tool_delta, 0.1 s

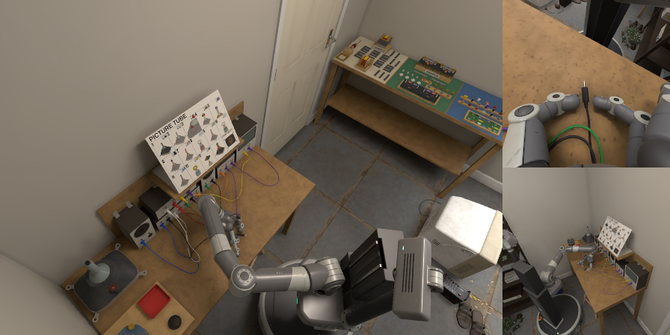R 43 1452 621, 61 76 -22, -22 -10 -97, 20, tips 0 -22 157, 30 125 157, 0 21 160, -30 125 156. Camera 1460, 6 81 59, 100 -7 0

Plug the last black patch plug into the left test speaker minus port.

R497501502499500499492t500504501i500499500m500496500r500499501
